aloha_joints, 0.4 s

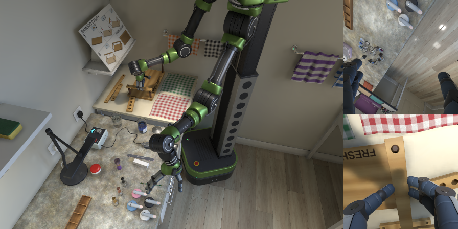R joints -8 17 66 -33 -107 -56, 527 -214 108, 0 0 -100, 48 88 0, 20, tips 0 -19 145, 12 18 147, -12 19 147. L joints 41 34 68 -28 -105 -41, 532 686 280, 33 34 -88, -94 6 -33, 126, tips 0 75 145, 12 -74 147, -12 -74 147. Torso joints 812. Base. Camera 603 1122 1219, -15 -67 -73, -98 22 0
[0.715, 0.595, 1.192, -0.492, -1.825, -0.708, 1.00, 0.000, 0.075, 0.145, 0.012, -0.074, 0.147, -0.012, -0.074, 0.147, -0.141, 0.301, 1.160, -0.572, -1.873, -0.986, 0.16, 0.000, -0.019, 0.145, 0.012, 0.018, 0.147, -0.012, 0.019, 0.147, 0.812, 0.000, 0.000, 0.000]

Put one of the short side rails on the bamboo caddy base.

[0.715, 0.595, 1.192, -0.492, -1.825, -0.708, 1.00, 0.000, 0.075, 0.145, 0.012, -0.074, 0.147, -0.012, -0.074, 0.147, -0.141, 0.310, 1.117, -0.567, -1.844, -0.966, 0.05, 0.000, -0.003, 0.139, 0.012, 0.004, 0.141, -0.012, 0.005, 0.142, 0.812, 0.000, 0.000, 0.000]
